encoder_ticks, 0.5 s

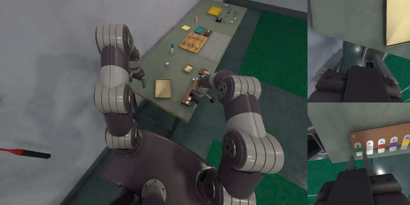R joints -21 35 35 70 0 39 -64, 484 -28 46, 0 0 -100, 100 -8 0, 26. L joints 26 24 22 96 0 37 -26, 418 362 118, 0 0 -100, 0 -100 0, 94. Torso joints 684. Camera 3 32 744, 45 23 -86, 45 -89 0
1811,2451,2444,2850,2042,2493,1315,26,2342,2325,2296,3145,2049,2473,1754,94,684

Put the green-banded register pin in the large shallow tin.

1810,2465,2445,2842,2041,2485,1316,26,2341,2326,2296,3145,2049,2474,1754,94,684
